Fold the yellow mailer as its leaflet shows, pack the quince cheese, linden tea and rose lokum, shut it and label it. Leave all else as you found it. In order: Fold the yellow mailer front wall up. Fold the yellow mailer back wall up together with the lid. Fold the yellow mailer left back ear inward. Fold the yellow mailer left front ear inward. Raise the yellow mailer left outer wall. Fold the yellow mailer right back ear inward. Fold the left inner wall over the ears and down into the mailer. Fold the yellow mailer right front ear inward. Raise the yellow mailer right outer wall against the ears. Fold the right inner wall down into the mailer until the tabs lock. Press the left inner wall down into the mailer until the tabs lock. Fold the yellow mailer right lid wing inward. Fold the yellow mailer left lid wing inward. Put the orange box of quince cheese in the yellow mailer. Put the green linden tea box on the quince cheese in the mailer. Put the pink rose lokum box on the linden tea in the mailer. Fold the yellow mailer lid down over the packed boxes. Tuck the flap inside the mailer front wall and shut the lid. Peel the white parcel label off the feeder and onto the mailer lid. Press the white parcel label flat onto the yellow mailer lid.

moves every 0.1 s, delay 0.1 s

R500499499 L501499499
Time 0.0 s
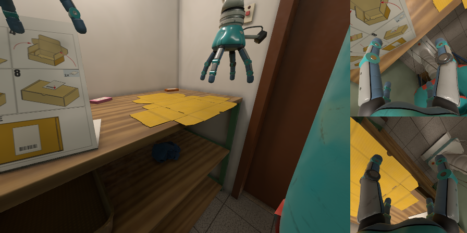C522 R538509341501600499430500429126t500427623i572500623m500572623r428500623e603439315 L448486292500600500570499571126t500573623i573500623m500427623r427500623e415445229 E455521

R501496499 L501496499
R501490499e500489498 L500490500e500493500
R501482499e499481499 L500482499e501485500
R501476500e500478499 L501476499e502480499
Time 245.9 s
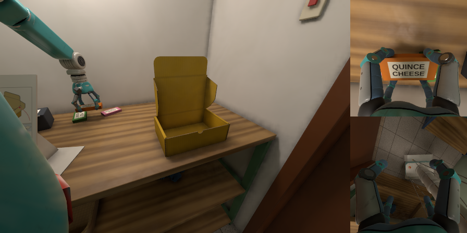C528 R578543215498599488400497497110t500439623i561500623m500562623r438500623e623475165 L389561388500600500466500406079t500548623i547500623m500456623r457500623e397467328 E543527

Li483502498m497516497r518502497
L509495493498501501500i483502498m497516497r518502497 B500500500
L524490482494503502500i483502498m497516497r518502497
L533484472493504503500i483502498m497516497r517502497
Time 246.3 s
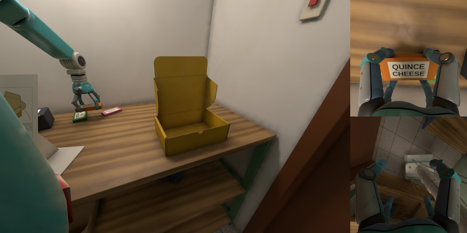C529 R578543215498599488400497497110t500439623i561500623m500561623r438500623e623475165 L392560385499600497465497406079t500548623i547500623m500456623r457500623e396464326 E543527

L536482470493504503500i484502498m497516498r517502497
L536482471494503502500i484502498m497516498r518502497
L535482470495502502500i484502498m497516498r518502497
L533481469495501502500i484502498m497516497r518502497
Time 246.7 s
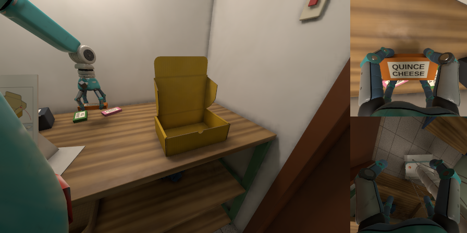C528 R578543215498599488400497497110t500439623i561500623m500561623r438500623e623475165 L407553372494599488460487409079t500548623i547500623m500456623r457500623e392457321 E543527

L533480469496501502500i484502498m497516497r518502497
L533479469497501502500i484502498m497516497r518502497
L533479469498501502500i484502498m497516498r518502497
L533480469499500502500t500489499i484502498m497516498r518502497
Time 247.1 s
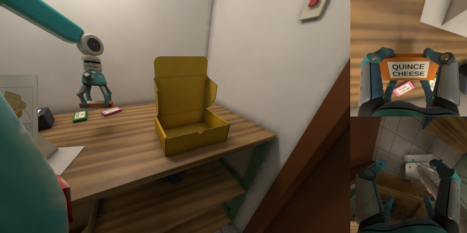C528 R578543215498599488400497497110t500439623i561500623m500561623r438500623e623475165 L420546361491598484459482410079t500548623i547500623m500456623r457500623e390455319 E543527

L533480470499499502500i484502498m497516498r518502497
L533480470i484502498m497516497r518502497
L534480470500500501500i484502498m497516497r518502497
L534480470501499502500i484502498m497516497r518502497
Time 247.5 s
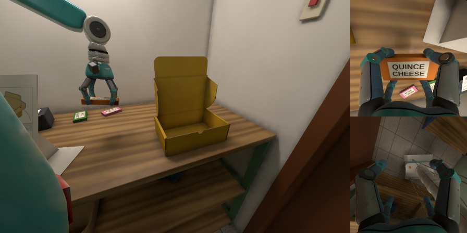C528 R578543215498599488400497497110t500439623i561500623m500562623r438500623e623475165 L437536346488598483460480410079t500548623i547500623m500456623r457500623e390453318 E543527

L535480471502499502500i484502498m497516498r518502497
L535481472502499501500i484502498m497516498r518502497
L537482473502499501500i484502498m497516498r518502497
L538483474503498501500i484502498m497516498r518502497e524498519
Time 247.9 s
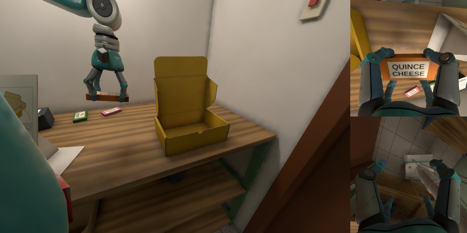C528 R578543215498599488400497497110t500439623i561500623m500562623r438500623e623475165 L452528333485598486462482409079t500548623i547500623m500456623r457500623e395453323 E543527

L540485476504498501500i484502498m497516497r518502497e531496522
L542487479505499500500i484502498m497516497r518502497e538497523
L544491482505499500500i484502498m497516498r518502497e543499524
L545496488506499499500i484502498m497516498r518502497e547500522
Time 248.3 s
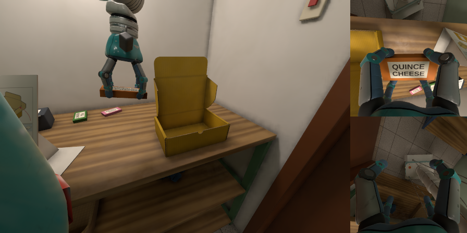C528 R578543215498599488400497497110t500439623i561500623m500562623r438500623e623475165 L471523324484599493464488408079t500548623i547500623m500456623r457500623e412452333 E543527

L547501495506499498500i484502498m497516498r518502497e549502519
L546507502506500498500i484502498m497516498r518502497e548504515
L543513508506500497500i484502498m497516498r518502497e545507511
L538518515506501497500i484502498m497516498r518502497
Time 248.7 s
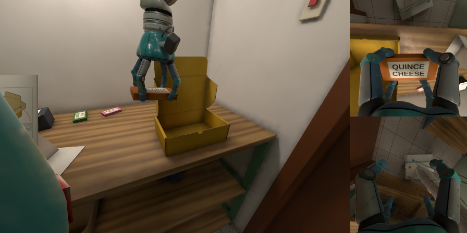C528 R578543215498599488400497497110t500439623i561500623m500562623r438500623e623475165 L491525323486599502464497407079t500548623i547500623m500456623r457500623e433454340 E543527

L535522521505502497500i484502498m497516498r518502497
L531525524504502497500i484502498m497516498r518502497
L527526526504502496500t500488499i484502498m497516498r518502497
L525527528503503496500i484502498m496516498r518502497
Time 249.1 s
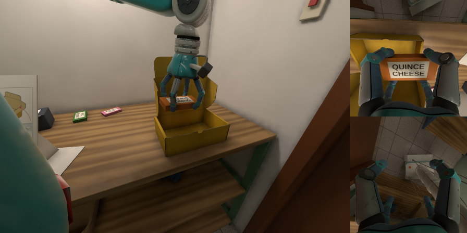C528 R578543215498599488400497497110t500439623i561500623m500562623r438500623e623475165 L505534331490599508463504407079t500548623i547500623m500456623r457500623e443459342 E543527

L522528530503503497500i484502498m496516497r518502497
L516529524502502498500i484502498m496516497r518502497e514517501
L506531513i484502498m496516497r518502497e508517501
L499531506501501499500i484502498m496516498r518502497e504518501
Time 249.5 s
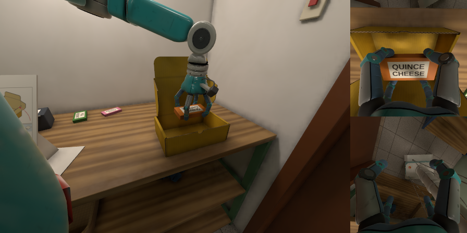C528 R578543215498599488400497497110t500439623i561500623m500561623r438500623e623475165 L515548343494599512460509409079t500548623i547500623m500456623r457500623e451468343 E543527

L497531504i484502498m496516498r518502497e504516501
L497531503i484502498m496516498r518502497
L499529503i484502498m496516498r518502497
L499523502i484502498m496516498r518502497
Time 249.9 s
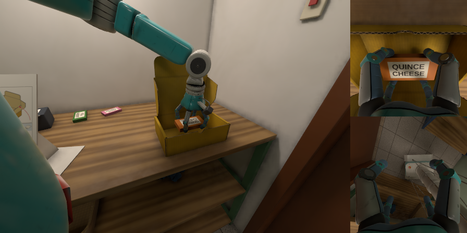C528 R578543215498599488400497497110t500439623i561500623m500562623r438500623e623475165 L514562346495599513459510409079t500548623i547500623m500456623r457500623e453475343 E543527

L498516500i485502498m496516498r518502497
L499511499i485502498m496516498r518502497
L499511499i485503498m496516498r518502497
L500508500i485503498m496516498r518502497
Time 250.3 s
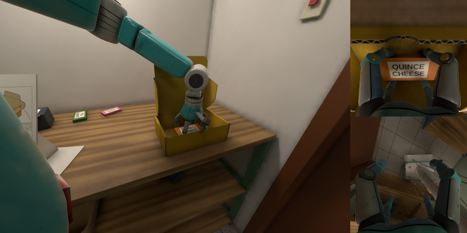C528 R578543215498599488400497497110t500439623i561500623m500561623r438500623e623474165 L514571347495599513459510409079t500548623i547500623m500456623r457500623e455481342 E543527

Li485503498m496516498r518502497
Li485503498m496516498r518502497
L499498499i485503498m496516498r518503497
Li485503498m496516498r518503497
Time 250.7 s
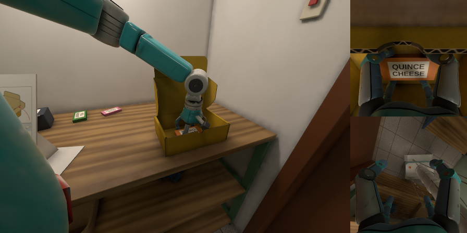C528 R578543215498599488400497497110t500439623i561500623m500562623r438500623e623474165 L514574347495599513459510409079t500548623i547500623m500456623r457500623e455482342 E543527

Li485503498m496516498r518503497
Lt500491500i488502499m497512499r514502498
L499500499t500497500i496501500m499504500r505501500
L500501499t500501500i501500500m500499500r499500500
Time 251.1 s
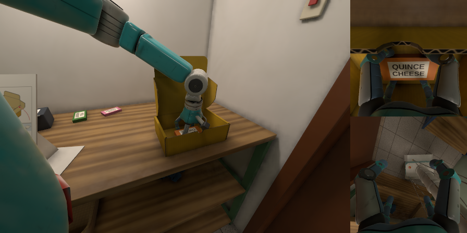C528 R578543215498599488400497497110t500439623i561500623m500562623r438500623e623475165 L514574347495599513459510409079t500548623i547500623m500456623r457500623e455482342 E543527

Lt500502500i502500500m500498500r498500500
L499500499t500503500i504500500m500497500r497500500
L499499499t500505500i505500500m500496500r496500500
L499497500t500513500i514500500m500486500r485500500
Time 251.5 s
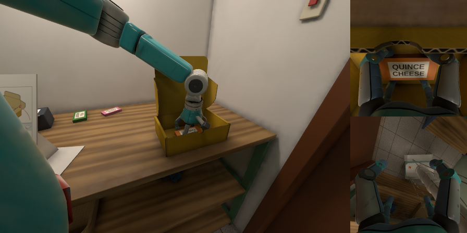C528 R578543215498599488400497497110t500439623i561500623m500562623r438500623e623475165 L514574347495599513459510409085t500550623i548500623m500452623r453500623e455483342 E543527

L499489500t500523498i524500499m500477499r475500499
L500481499t500518500i521500500m500480500r479500500
L500473497t500510500m500486499r485500499
L500468496t500503501e497480501
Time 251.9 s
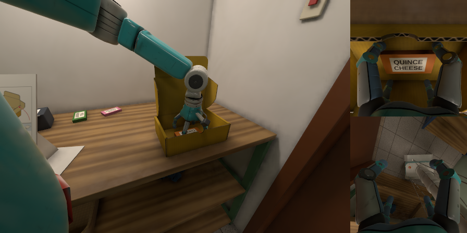C528 R578543215498599488400497497110t500439623i561500623m500561623r438500623e623474165 L514570347495599513459510409124t500570623i568500623m500433623r433500623e454480343 E543527

L501466496t500502500m500498500r498500500
L502464495t500501500
L501464495i499500500
L499463495t500499500
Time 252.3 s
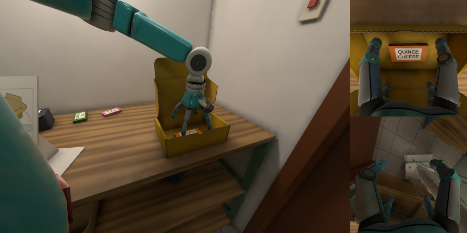C528 R578544215498599488400497497110t500439623i561500623m500561623r438500623e623475165 L515555345495599513459510409126t500574623i573500623m500427623r427500623e451471343 E543527

L492458492498503500500
L485454489497506500500
L480452488497507500500e474473496
L479453488497507501500e475473494
